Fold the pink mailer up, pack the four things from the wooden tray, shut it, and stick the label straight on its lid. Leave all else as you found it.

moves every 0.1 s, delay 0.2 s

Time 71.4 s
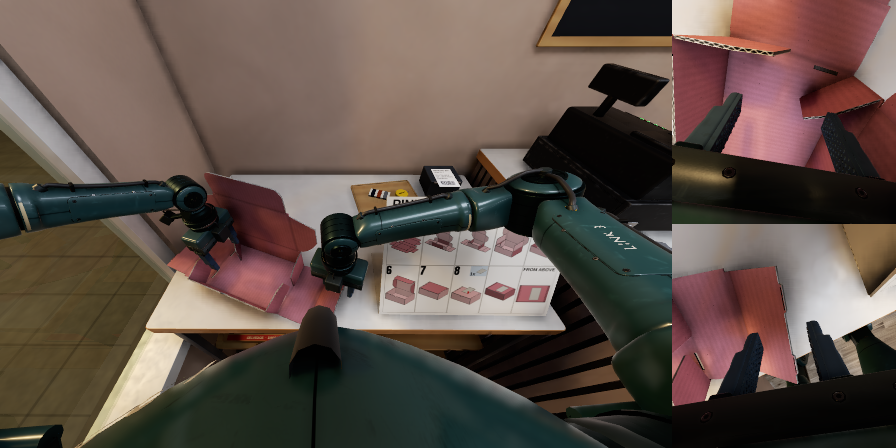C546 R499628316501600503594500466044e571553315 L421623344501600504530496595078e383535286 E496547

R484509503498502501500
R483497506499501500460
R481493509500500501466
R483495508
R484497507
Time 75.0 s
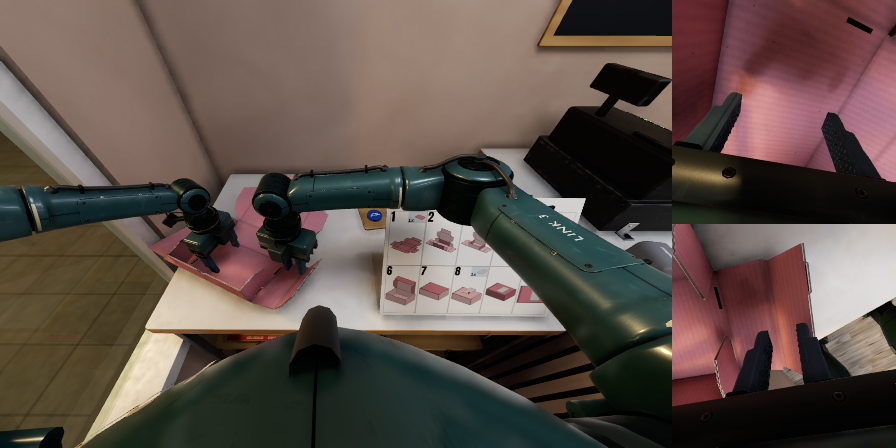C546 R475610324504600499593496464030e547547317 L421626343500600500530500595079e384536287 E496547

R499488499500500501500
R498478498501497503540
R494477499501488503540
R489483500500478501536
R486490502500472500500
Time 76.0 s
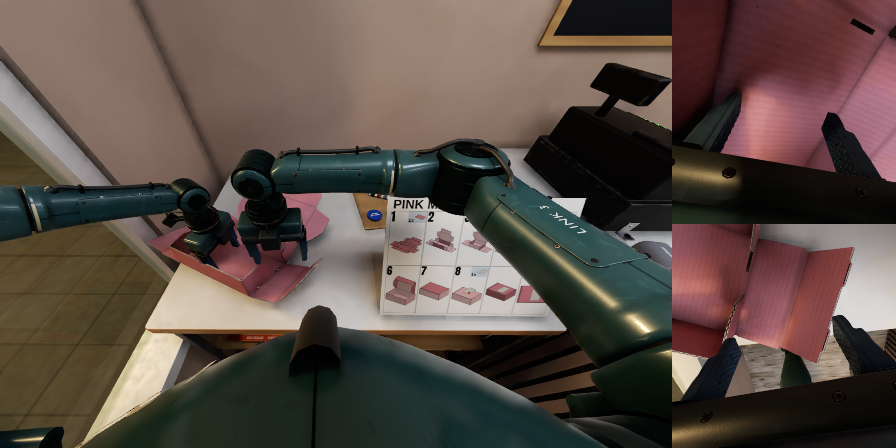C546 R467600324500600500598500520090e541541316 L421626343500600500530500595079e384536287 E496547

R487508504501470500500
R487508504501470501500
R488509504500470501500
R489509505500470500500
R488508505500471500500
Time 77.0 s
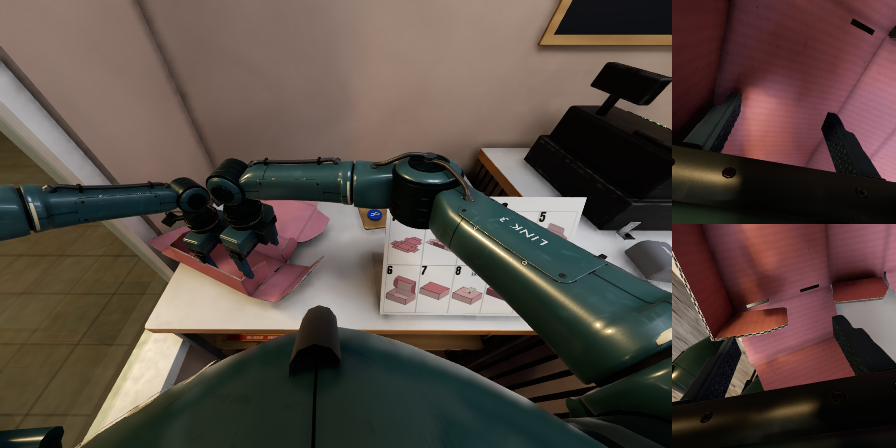C546 R455607329500600500536500593090e528544313 L421625343500600500530500595079e384536287 E496547

hold
hold
R500499499
R500499498
hold
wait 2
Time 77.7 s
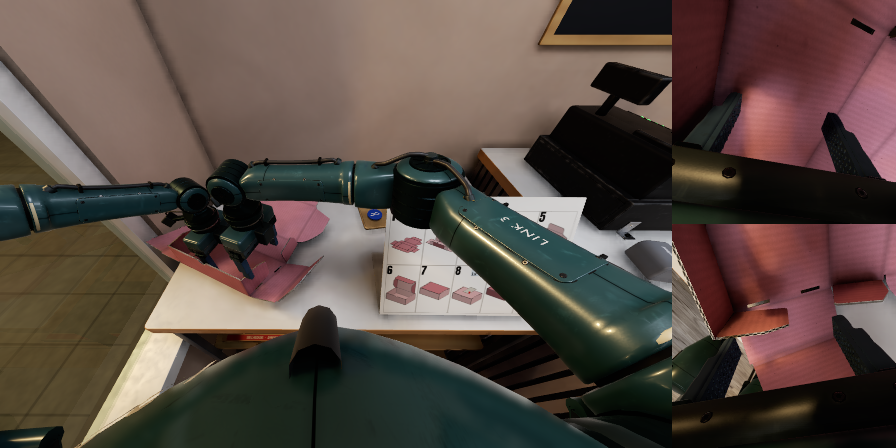C546 R455606328500600500536500593090e528544313 L421625343500600500530500595079e384536287 E496547

R512499496500507500470e512495505 L501511501499503497500
R525497492500515500500 L502521502497507493500
R536495490500521500500 L503526502497509491500
R541495488499524500500 L503525502497509491500
R541497488499526500500 L501519501
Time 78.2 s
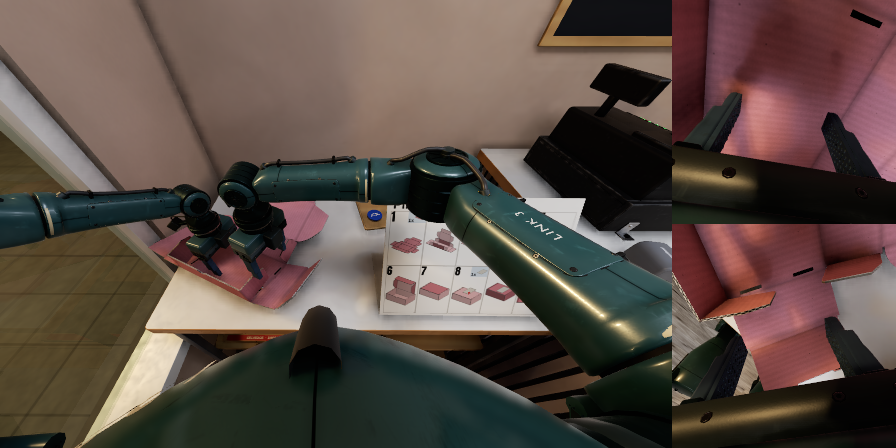C546 R467606324500600501557500582063e539543316 L421635343510599496540500592079e386542288 E496547

R539500488500527499484 L500513501
R535503489501528499500 L501508500
R531505491501528500500e530502499 L502510499500500500500
R528508493501527500500e527502498 L511510496
R526509493501527500500e525504497 L521510492499498500500
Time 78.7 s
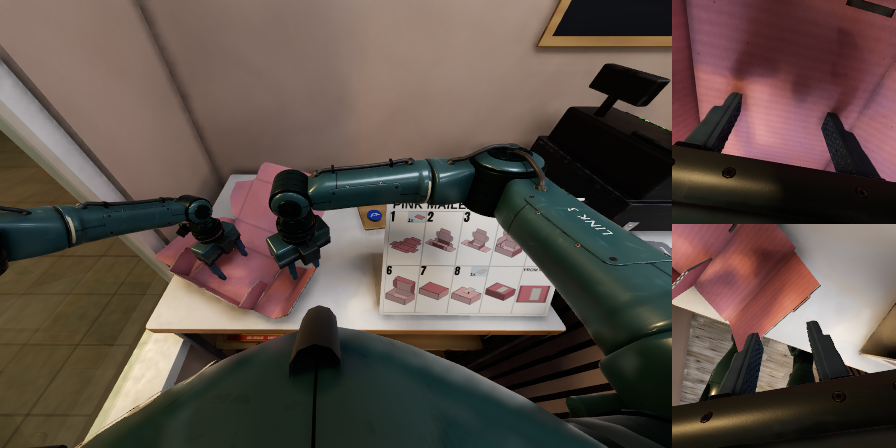C546 R484606319500600503588499548044e559544318 L422639344512599495542499591079e387546289 E496547

R525510494501527500500e523504497 L530510487498497499500
R526509494501527500500e523505496 L531510486498498499500e508502507
R525508494501527500500 L531510485498498499500e509501508
R525509494501527500500 L531510485498498499500
R525509493501526500500 L530510486498497498500
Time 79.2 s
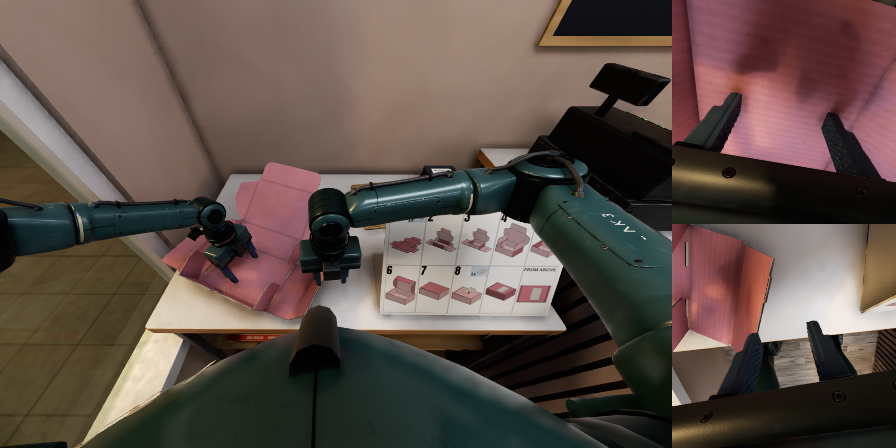C546 R499611315501600505600499499044e572546315 L434638341511599497538499592079e389544292 E496547

R522508494501523500500 L530510486498497498500
R513505496501514500500 L531510486
R504502499500505500500 L528510486498498498500
R500501501500500500500 L500501501500500500500
R499500501
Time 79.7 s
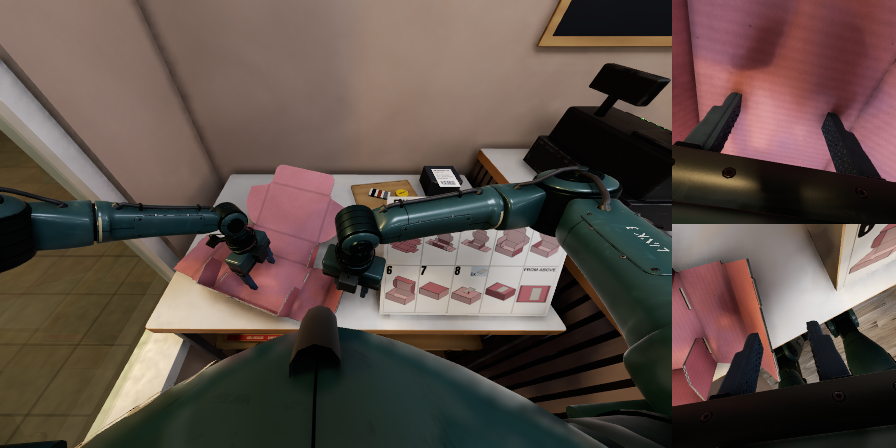C546 R507614312502600507594500467044e580549312 L445638337512599497535499594079e393544294 E496547

hold
hold
hold
R498502501500500501500 L500501499499500499500
R493513503500501508500 L500503500498500496500
R487523505500501515500 L500506500496501493500
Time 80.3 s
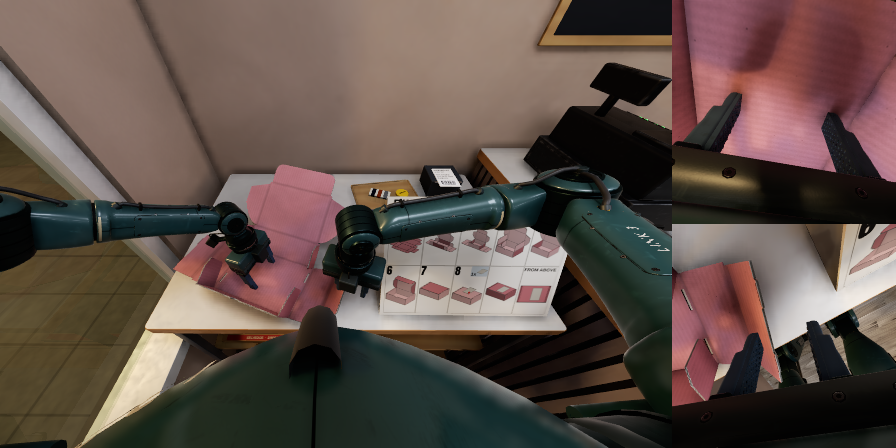C546 R507614312502600507594500467044e580549312 L445638337512599497535499594079e393544294 E496547

R486524506501501516500 L500509499496501494500
R485518507501501514460 L500512499497500496500
R484509507502501512460 L500515499497500497500
R485502507503500510461 L500517499498500497500
R491501505502500506500 L500518499
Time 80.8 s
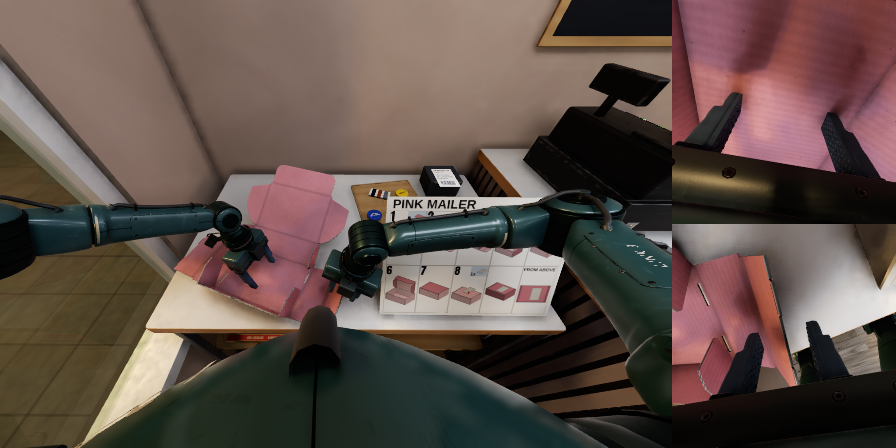C546 R499624316477597509591525466030e586558308 L445638338522597493535499594079e391547293 E496547

R496501503
hold
hold
hold
R502500501
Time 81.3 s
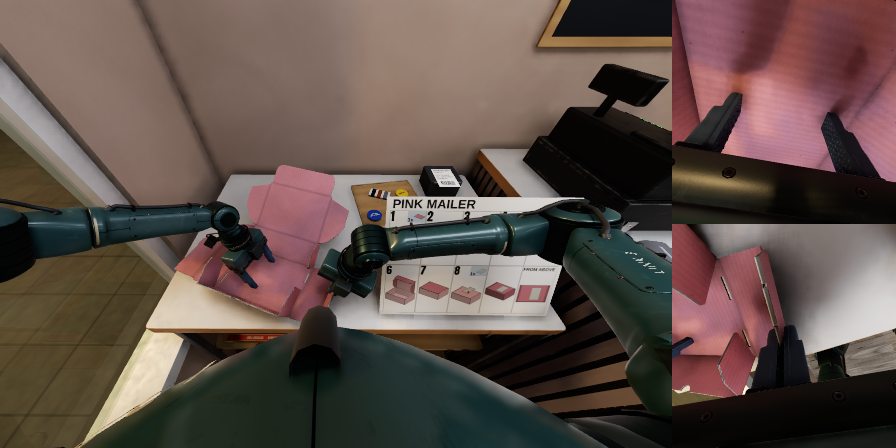C546 R497623317471595512589532467002e586560307 L445638338523597492535499594079e391548293 E496547

R500497502498500497500
R497493503497500494500
R494488504496500492500
R491485505496500492500e477484514
R490486505496500492500e476485513
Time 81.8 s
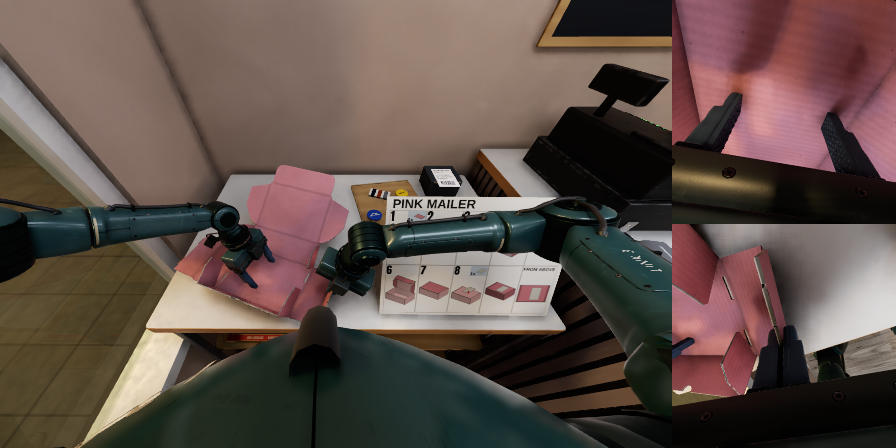C546 R495621317475596510590527466002e582558310 L445638338523597493535499594079e391548293 E496547

R488487505496500492500
R487487506496500492500
R485488507496499492500
R484489507496499493500
R483490507497500493500
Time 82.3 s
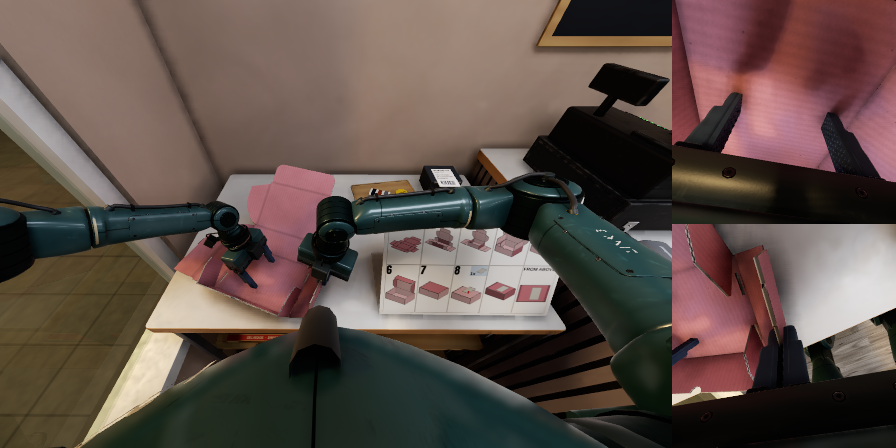C546 R489614320489599505593512465002e567551316 L445638338523597493535499594079e391548293 E496547

R483493507497500493500
R482494507497500493500
R481496508497500494500
R481498508497500494500
R488499505
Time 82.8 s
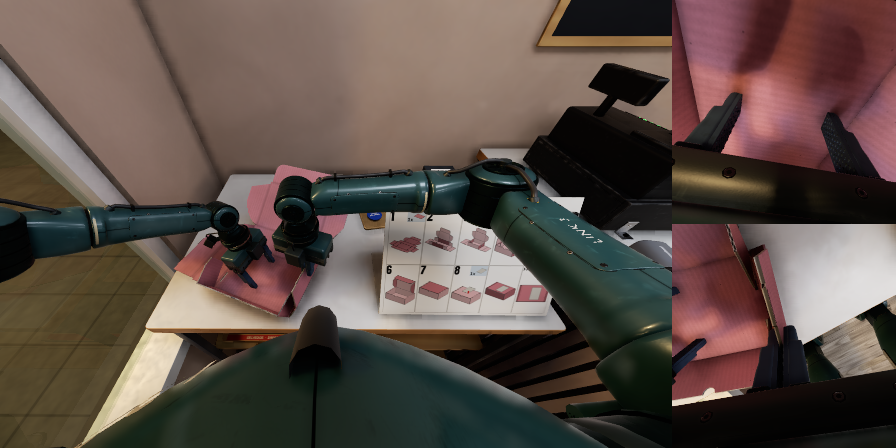C546 R480609323504600499593496464002e551548318 L445638338523597493535499594079e391548293 E496547

hold
hold
hold
hold
R503502500500500503500
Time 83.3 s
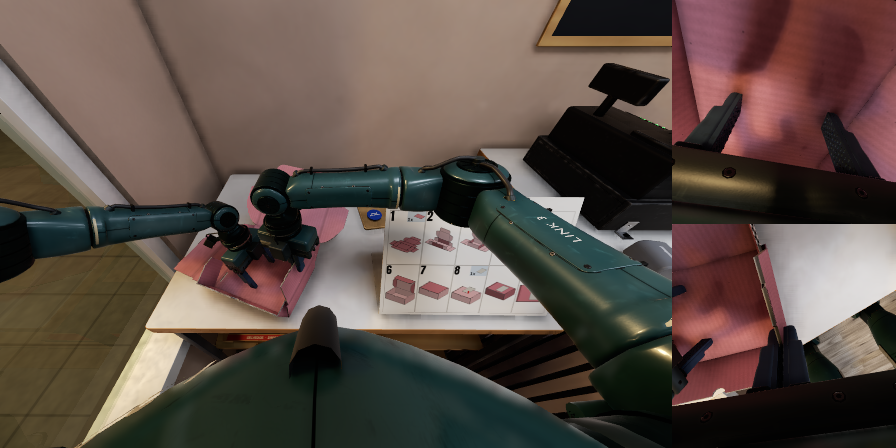C546 R477609324508600497593491465002e546548317 L445638338523597493535499594079e391548293 E496547

R508503498501500505500
R511503497501500505500
R510503497501500505528
R506502498
hold
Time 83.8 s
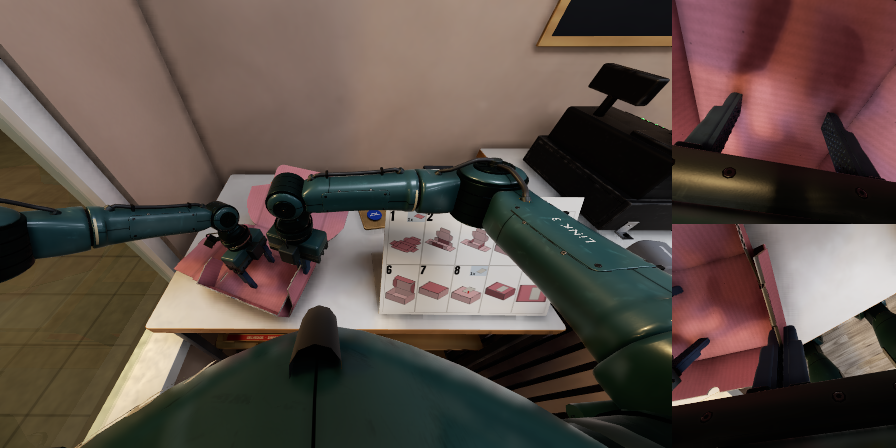C546 R482610322500600500594500465006e555549318 L445638338523597493535499594079e391548293 E496547

R500502503500500500500
hold
hold
R500499502499500500530
R499489501499499500500
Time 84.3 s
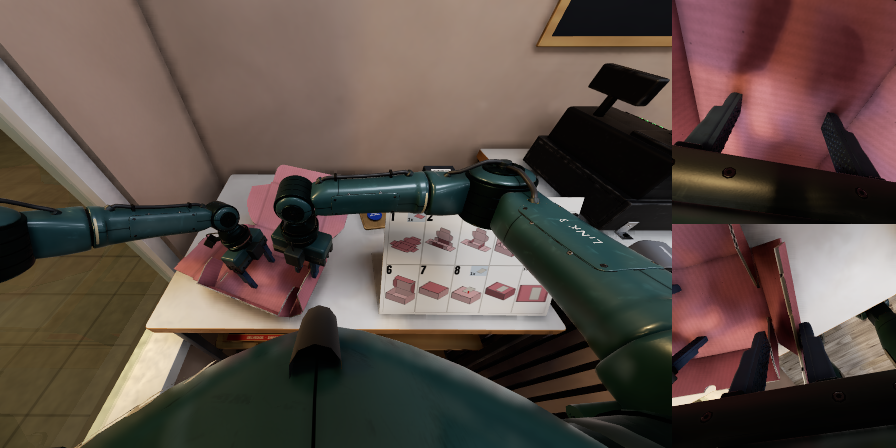C546 R482610322500600500594500465030e556549318 L445638339523597493535499594079e391548293 E496547

R497478501500496500540e497484503
R495480502500486500540
R493488503500476500533
R492495504499471500500
R491498504499470500500
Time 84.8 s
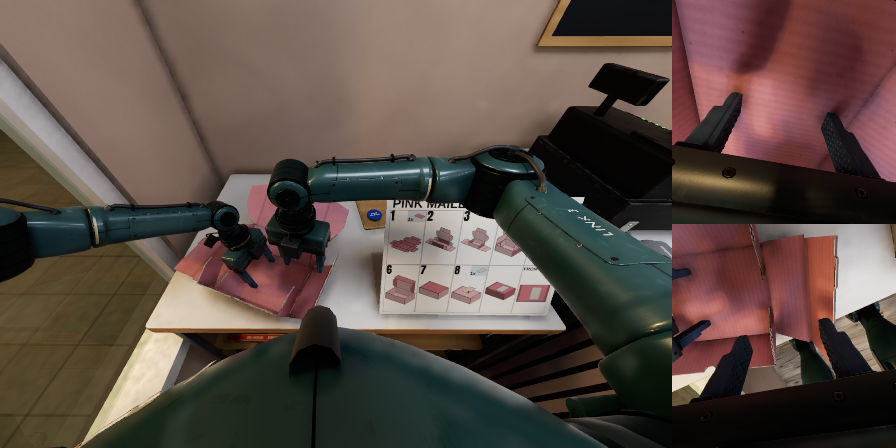C546 R480601322500600501599500484075e555544318 L445638339523597493535499594079e391548293 E496547

R491501504500470500500
R491503505500470500500
R490506506500470500500
R490509506500470500500
R489513506500470500500e488500499
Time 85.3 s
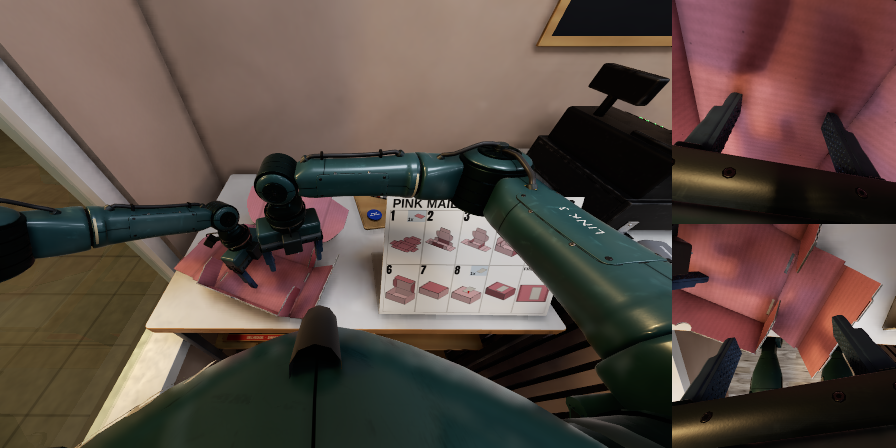C546 R475601323500600500589500545090e550543318 L445638339523597493535499594079e391547293 E496547

R488517506500470500500
R488518506500470500500
R488521506500470500500
R488526506500472501500
R490534506500476501500
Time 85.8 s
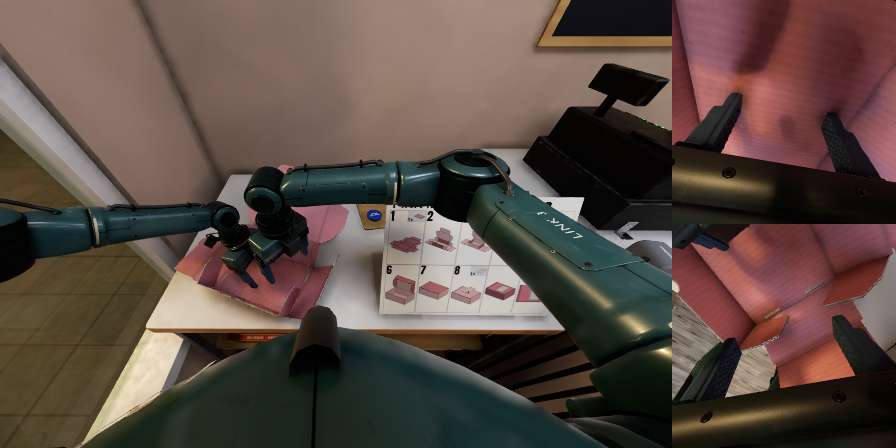C546 R469609325500600500556499583090e543546317 L445638339523597493535499594079e391548293 E496547

R493543505500485500500
R496548503
R498546502e492520492
R499538502
R499526502
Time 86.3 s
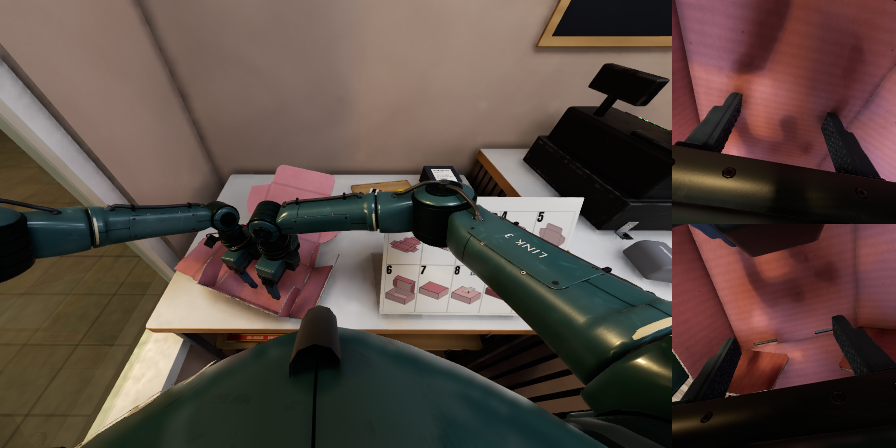C546 R466633326501600500535500594090e537558313 L445638338523597493535499594079e391548293 E496547

R500518502 L500516499
R500515502 L498506499
R500516501 L496493500
R500518501 L494480501
L494468505500500501531e493479498
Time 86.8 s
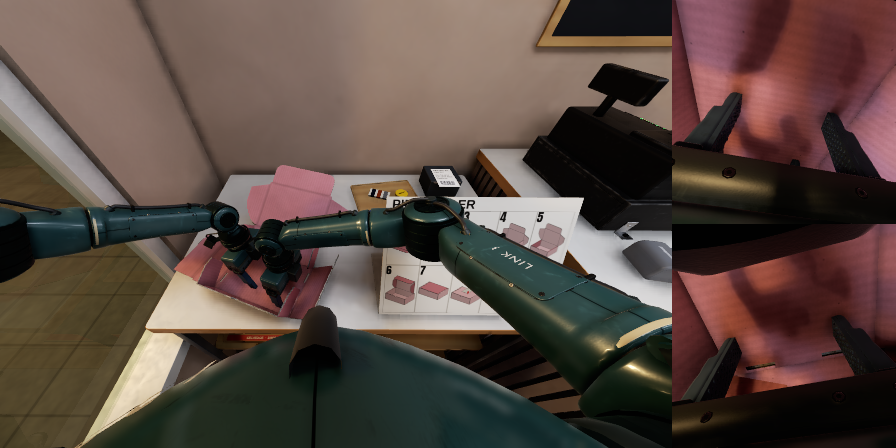C546 R466639326500600501535499594089e535561311 L444637338523597492535500594079e390547292 E496547

L491463508500500504500
L489460512501500506500
L483462520503501507500
L478469528504501508500
L473485536505501507500
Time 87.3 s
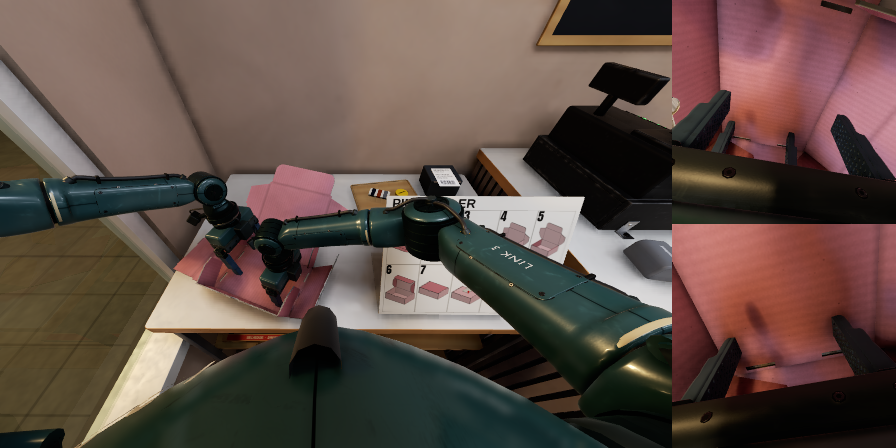C546 R466638327501600501535499594089e535561312 L439616343515599495536499593108e387535291 E496547

L471497542506502507500e511497510
L473503538505502506500e512499510
L479504531504502504500e511500509
L487504519e506502505
L495503508501501501500
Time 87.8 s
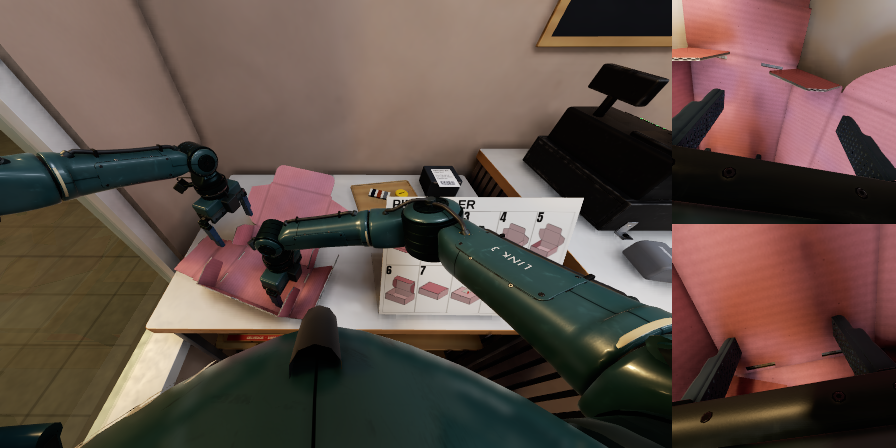C546 R466638326501600501535499594089e535561311 L424612362503600504539495592110e392533295 E496547

hold
hold
hold
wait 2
L498503503
hold
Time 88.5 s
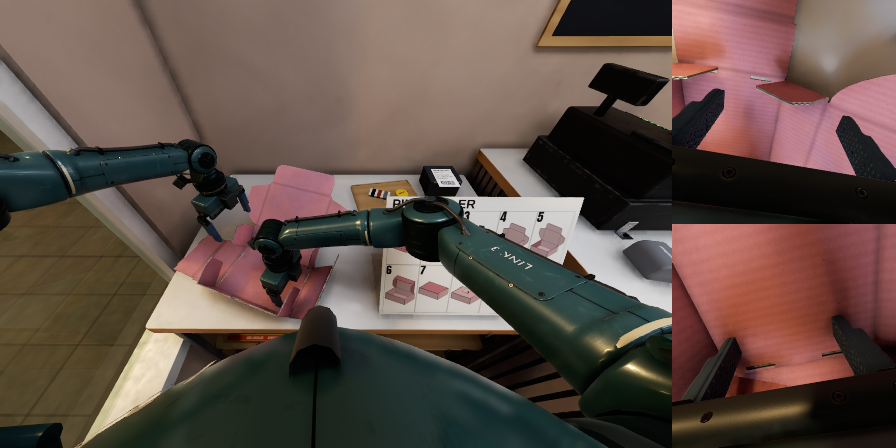C546 R466638326501600501535499594089e535561311 L424612362502600505540495592110e393534296 E496547

L499503502
hold
hold
L499514501
L499525501
L498526499499500500500
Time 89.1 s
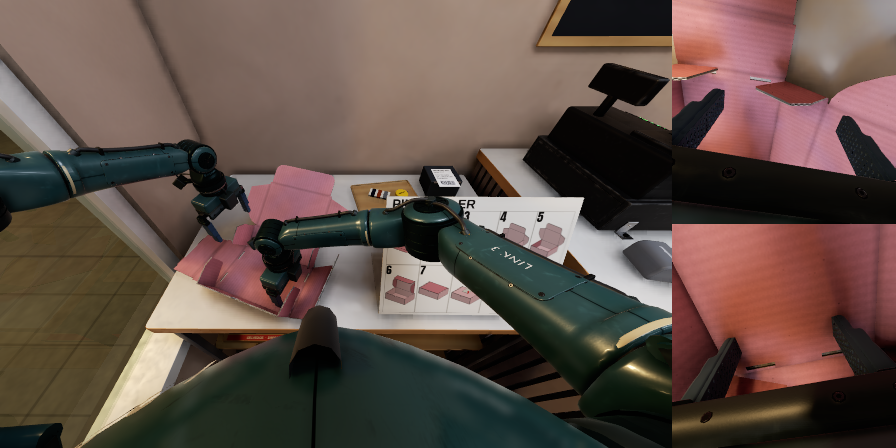C546 R466638327501600501535499594089e535561312 L424616362502600505540495592110e393535296 E496547

L497520496498499501500
L494510489495500502500
L492499484491500503500
L491493481489500505500
L490494479488500505500
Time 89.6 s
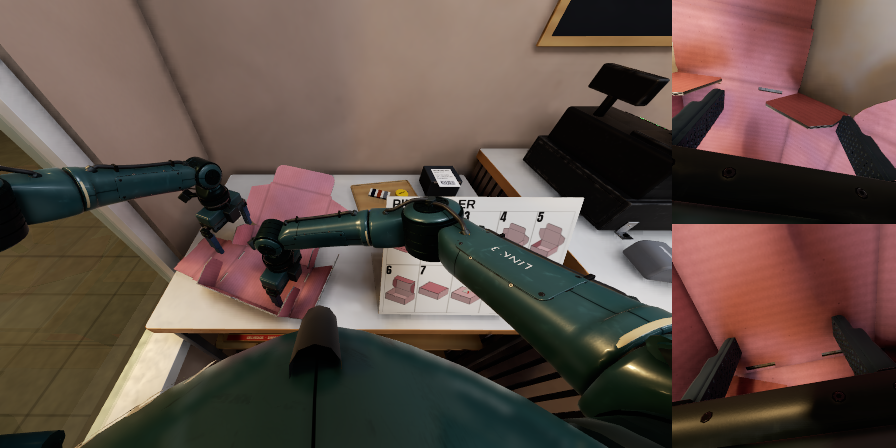C546 R466638326501600501535499594089e535561312 L422620356498600496539504592110e393538296 E496547

L489498477489500504500e498494500
L489502478491500504500
L491506480
L492509484498500500497
L494511490503500497500
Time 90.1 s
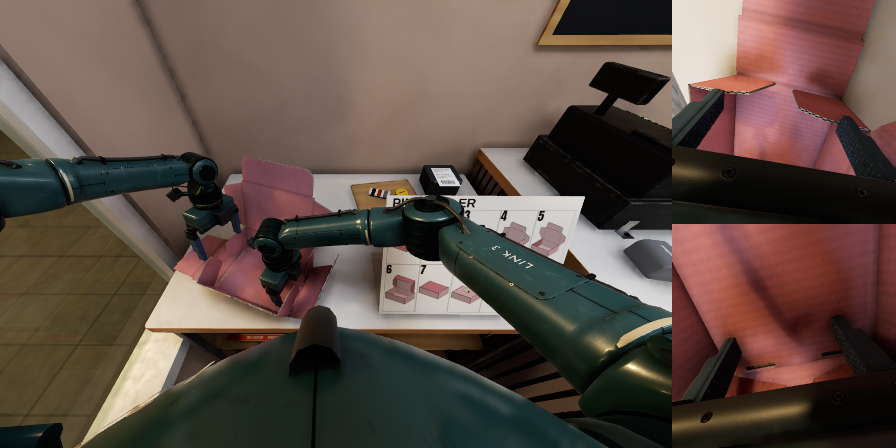C546 R466638326501600501535499594089e535561312 L418617345493598484539517591109e390534294 E496547

L497512496507500496487
L499510501505500497500
L500508504503500499483
L501509506502500499500
L501509506503499498484
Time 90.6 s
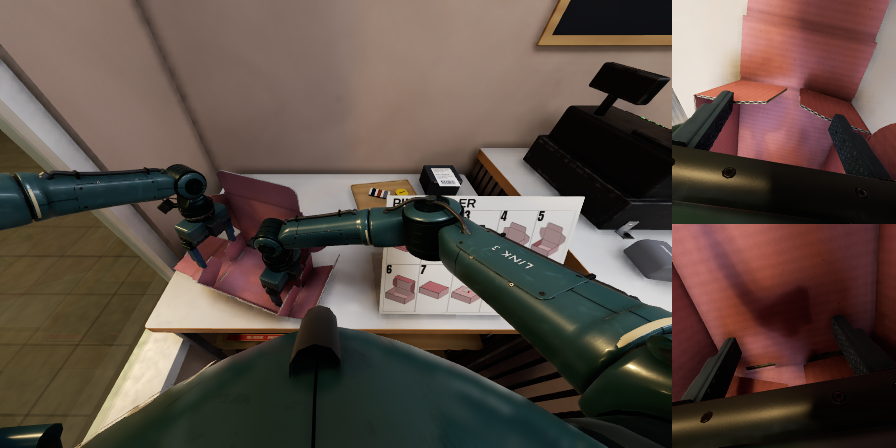C546 R466638326501600501535499594089e535561312 L417620345497600494539507592081e385535289 E496547

L501510506504499498500
L502509505503500498500
L505509501502499498500
L510509497500498499500
L512510495498497500500
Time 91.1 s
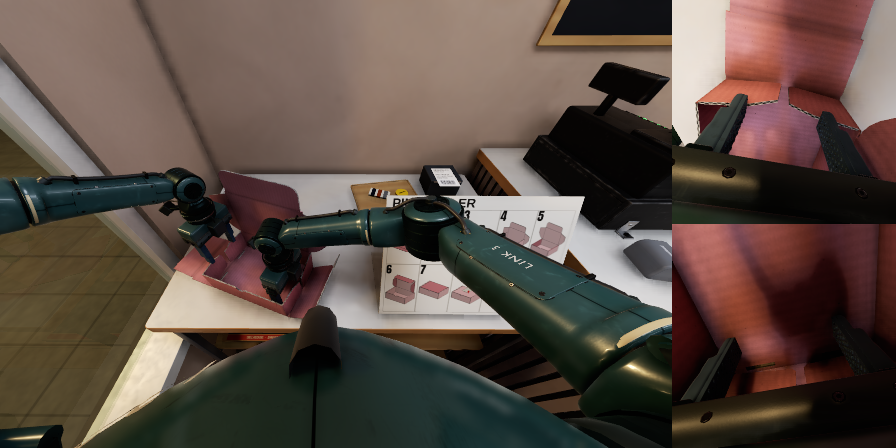C546 R466638327501600501535499594089e535561312 L419621346500600501538499593069e384535288 E496547

L511511494498497500500
L506514496498499500503
L502517497498500500500
L499517498e504503504
hold
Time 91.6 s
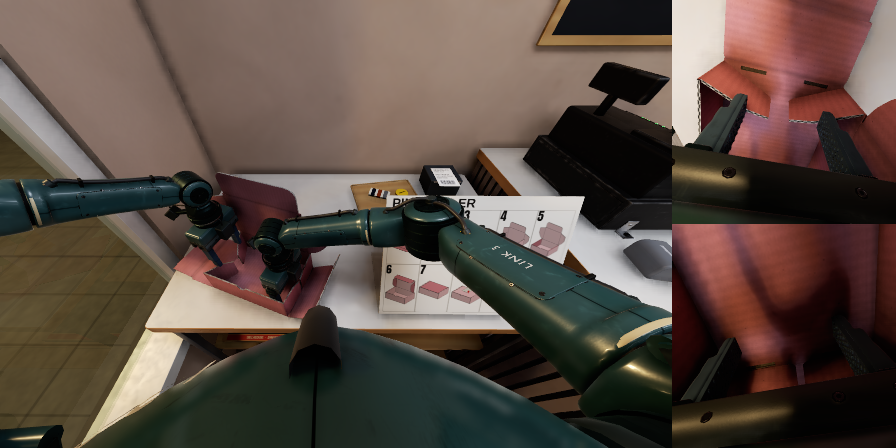C546 R466638327500600501535499594089e535561312 L423622345500600502535498594071e384536289 E496547

hold
hold
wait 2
R500503500
R499487500
R499469500e506481508
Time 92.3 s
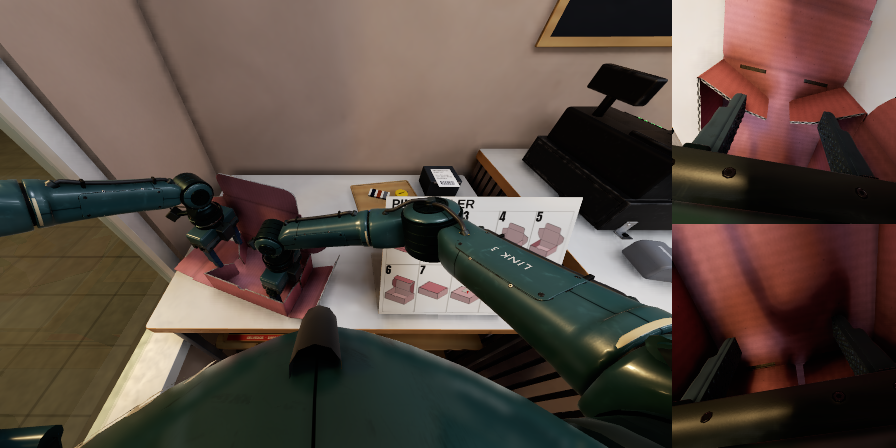C546 R466638327500600501535499594090e535561312 L424622345500600502535498594071e384535289 E496547

R499457500499500500460e507473510
R500454498499500500460
R503455494499501500460
R513458489500508500460
R523465484500516499460
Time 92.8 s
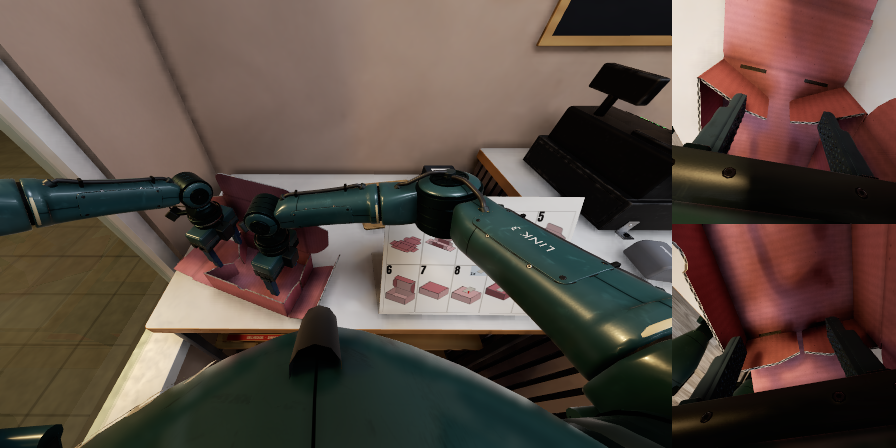C546 R467616324500600500536500593069e540549316 L424622344501600501535498594071e384535288 E496547

R530479483499524499460
R535490483499529499460
R534496485499532500460e535496501
R530498488499532500467e531498499
R526501492499532499500e526503497
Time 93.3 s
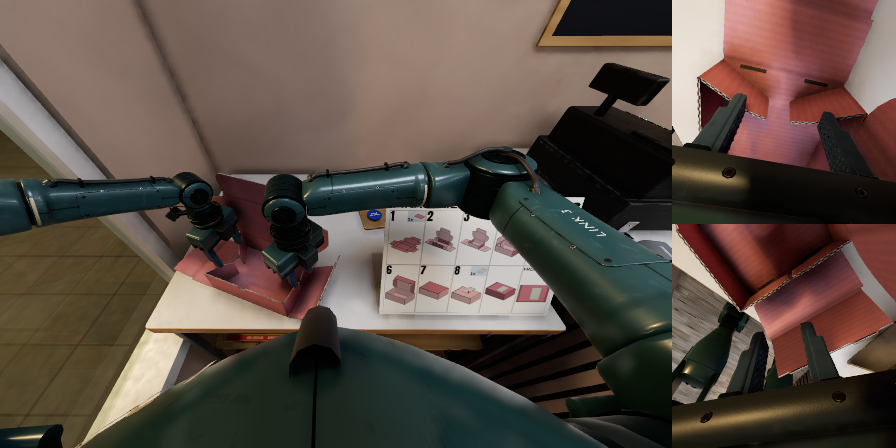C546 R483604314499600501573500568024e557544318 L424622344501600501535498594071e384535288 E496547

R523503495499532499500e523503497
R521505497499531499500
R518505499499531499500
R516505500499532500500
R515506501499532500500
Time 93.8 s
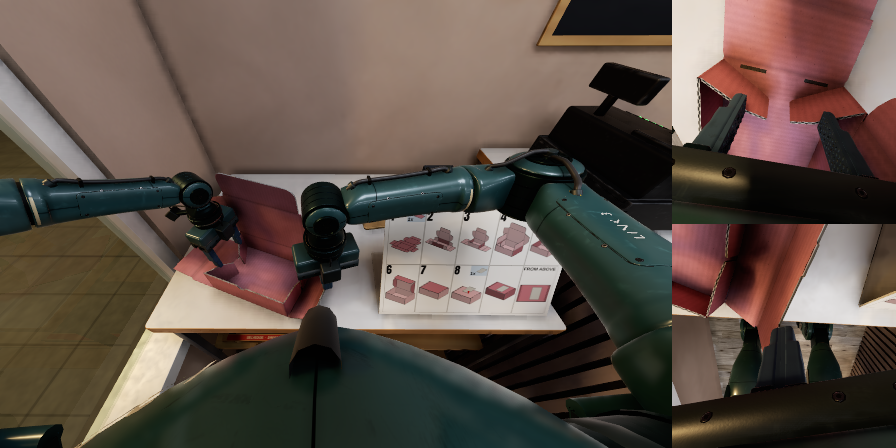C546 R496605310500600501599500516000e570545316 L424622344501600501535499594071e384535288 E496547

R515506501499531499500
R514505501499528499500
R509504501500518500500
hold
hold
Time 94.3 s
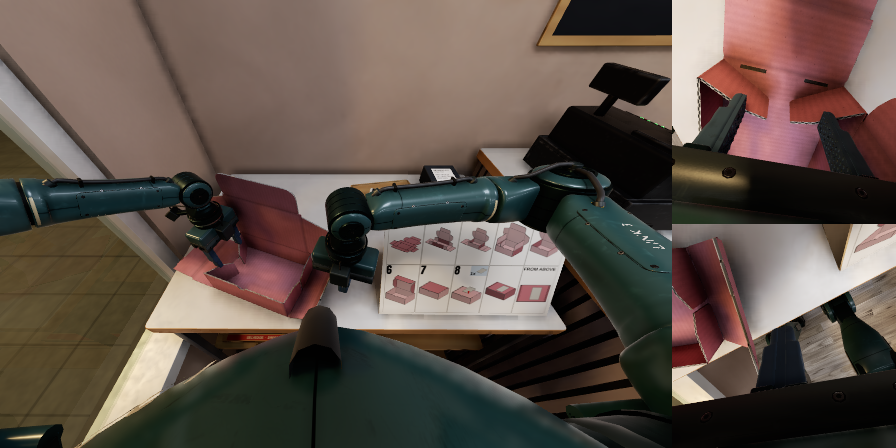C546 R503607310500600500593500464000e578549314 L424622344501600501535499594071e384535288 E496547

hold
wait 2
R498502503
R498502504
R498502503
hold
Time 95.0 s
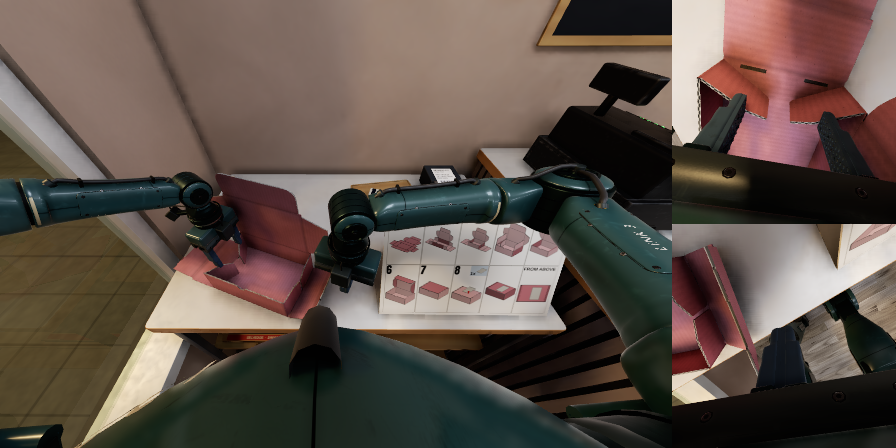C546 R503607310500600501594500465000e578549314 L424622344501600501535498594071e384535288 E496547

hold
R499503503
R498513507499500499500
R496524511e493507500
R493529513
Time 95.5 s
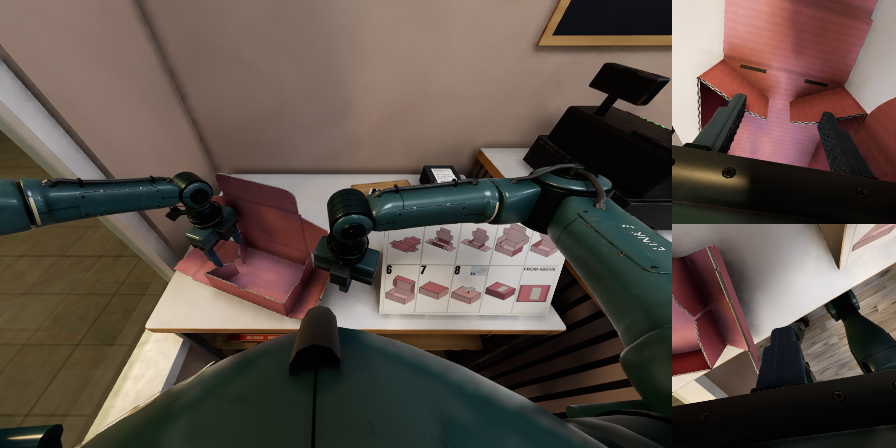C546 R503608311500600500594500465000e577550314 L424622344501600501535498594071e384535288 E496547

R491527512500500500514
R489520509500500501509
R487510507501500504519
R488501506503500507500
R490495506504500510524
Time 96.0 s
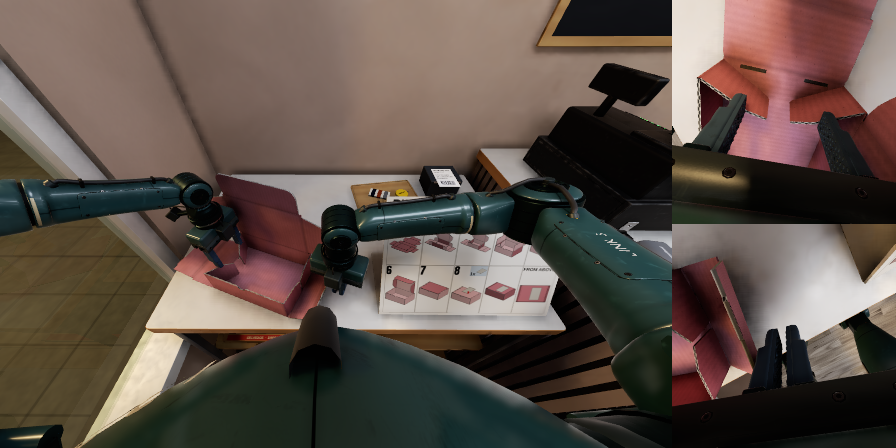C546 R499621316499600500594501465008e573555314 L424622344501600501535498594071e384535288 E496547

R491493505504500512500
R491494505505500513519
R490497505505500515500
R488500506506501516517
R487504507506501517500
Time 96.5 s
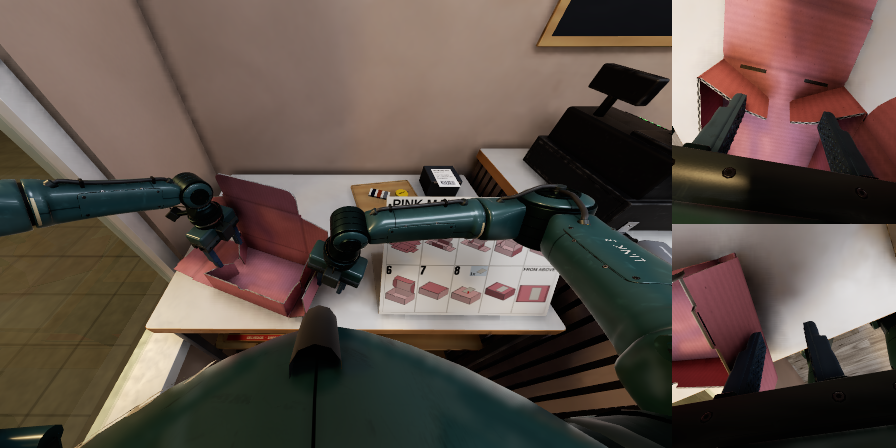C546 R494618318479597508591523466047e581557310 L424622344501600501535498594071e384535288 E496547

R485507507506500518510e517514487
R482509509506500518500e511515488
R478510510506500516496
R477508510504500509500
R477504510501500502490
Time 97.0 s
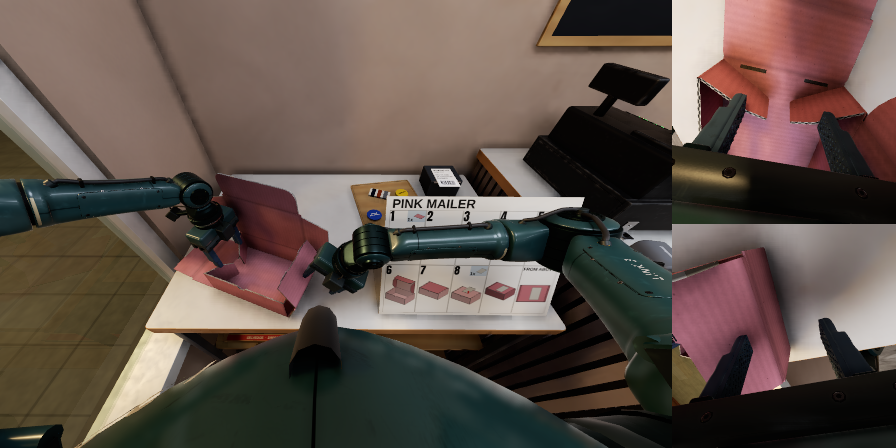C546 R484621321446582520577558471066e587566304 L424622344501600501535498594071e384535288 E496547

R477502509498500496500
R479503509496500491495
R481503508495500488500
R484505507495500486500
R489511506494500481500
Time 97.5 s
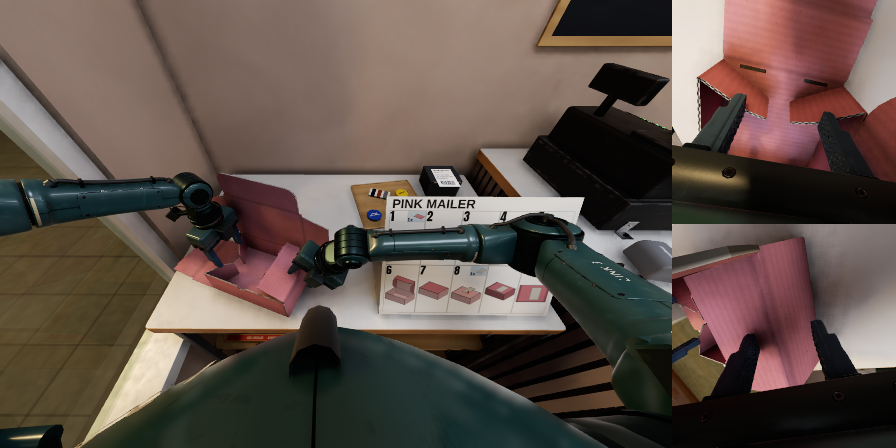C546 R474621325451585519580553470050e573566310 L424622344501600502535498594071e384535288 E496547

R494519505496501475494e448487511
R499523506503502472500e445488507
R502524508511503472490e447493501
R505524508517503476489e454499496
R505522508521503481483e463503492
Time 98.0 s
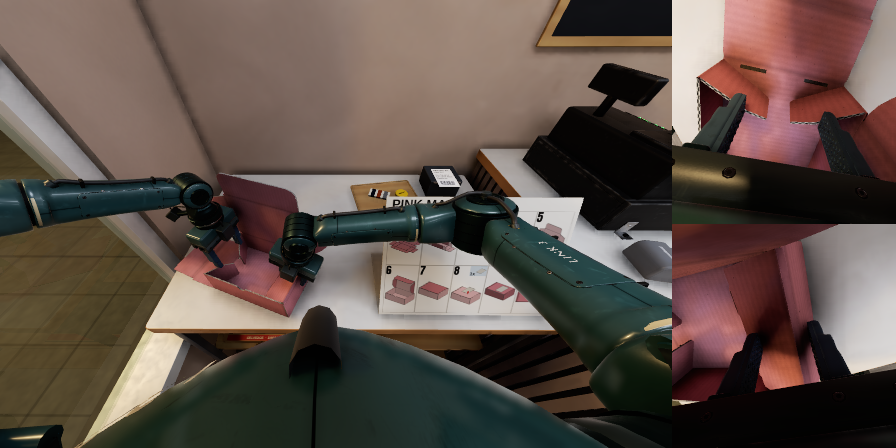C546 R471628328491598518593515467041e547560314 L424622345500600501535498594072e384535289 E496547

R506517507519502487500e475504493
R506512506513501493481
R507511506509501497500
R506511507506500499500
R505514507503500499500
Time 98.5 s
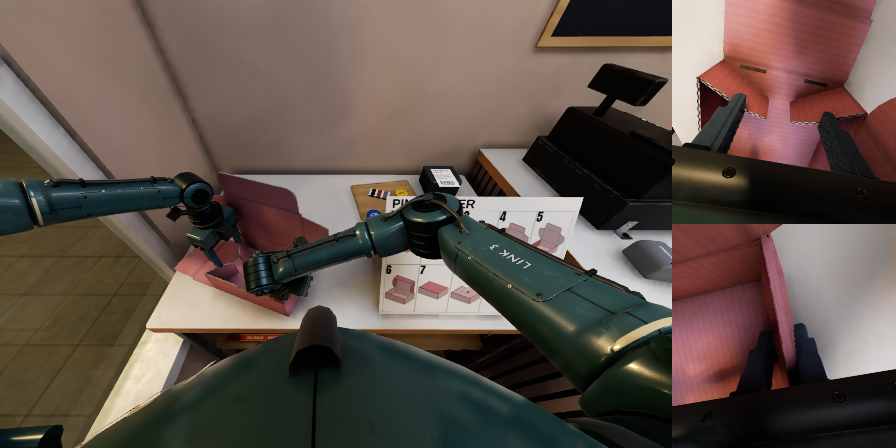C546 R475633329518586547594500465013e534560312 L423622345500600502535498594072e384535289 E496547

R504518506
R503521506
R503524505500500500497
R503523506500500500500
R503521506
